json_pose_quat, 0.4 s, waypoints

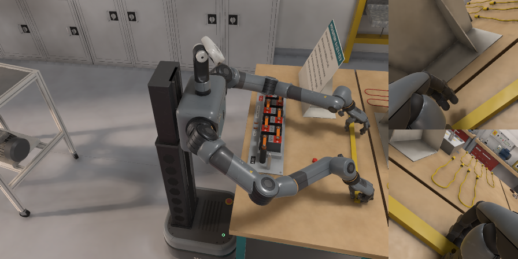R 734 -149 16, 0 1 -100, 100 -6 0, 16, tips 17 30 123, 25 62 125, 6 62 125, -13 40 61. L 761 243 44, 0 0 -100, -100 5 0, 52, tips 17 -13 124, 27 -81 125, 6 -81 124, -13 -40 67. Base. Camera 309 -1082 1229, -20 70 -68, 97 21 -7
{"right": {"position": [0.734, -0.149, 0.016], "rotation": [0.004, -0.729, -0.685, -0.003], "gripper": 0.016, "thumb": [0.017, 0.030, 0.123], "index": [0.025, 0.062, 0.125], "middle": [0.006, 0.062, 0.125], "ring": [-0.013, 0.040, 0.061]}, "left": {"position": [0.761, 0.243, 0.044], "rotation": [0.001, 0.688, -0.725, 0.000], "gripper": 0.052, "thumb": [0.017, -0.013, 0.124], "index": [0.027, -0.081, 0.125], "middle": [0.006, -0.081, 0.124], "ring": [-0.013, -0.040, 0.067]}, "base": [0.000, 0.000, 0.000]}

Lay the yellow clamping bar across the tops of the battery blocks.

{"right": {"position": [0.732, -0.196, 0.018], "rotation": [-0.001, -0.729, -0.685, -0.001], "gripper": 0.002, "thumb": [0.021, 0.061, 0.111], "index": [0.024, 0.047, 0.119], "middle": [0.006, 0.046, 0.117], "ring": [-0.013, 0.041, 0.058]}, "left": {"position": [0.762, 0.242, 0.045], "rotation": [0.001, 0.686, -0.728, 0.000], "gripper": 0.051, "index": [0.027, -0.082, 0.125], "ring": [-0.013, -0.040, 0.066]}, "base": [0.000, 0.000, -0.001]}
